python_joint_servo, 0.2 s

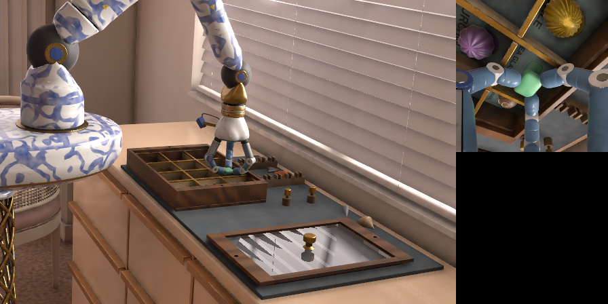R joints 6 43 0 110 0 27 -10, 492 -49 48, 0 0 -100, 100 6 -1, 26, tips 0 -22 132, 17 9 131, -18 10 132. Torso joints 539. Base. Camera -344 -1636 614, 45 85 -27, 89 -44 7
arm.servo_j([0.107, 0.756, -0.005, 1.917, 0.002, 0.473, -0.173])
arm.gripper.move(0.026)
arm.move_thumb(0.000, -0.022, 0.132)
arm.move_index(0.017, 0.009, 0.131)
arm.move_middle(-0.018, 0.010, 0.132)
torso.move(0.539)
base.move(0.000, 0.000, 0.000)

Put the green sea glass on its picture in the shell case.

arm.servo_j([0.107, 0.755, -0.005, 1.918, 0.002, 0.472, -0.173])
arm.gripper.move(0.023)
arm.move_thumb(0.000, -0.022, 0.131)
arm.move_middle(-0.018, 0.009, 0.131)
